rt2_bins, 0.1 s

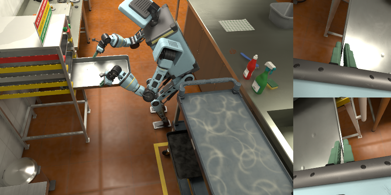R 642 -187 775, 61 18 -77, 1 -98 -22, 8. L 579 192 773, 62 -17 -77, 0 -98 21, 8. Base. Camera 436 1518 2023, -12 -67 -73, -99 14 3

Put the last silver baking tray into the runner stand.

0 145 128 128 128 128 128 255 145 128 128 128 128 128 254 128 128 128
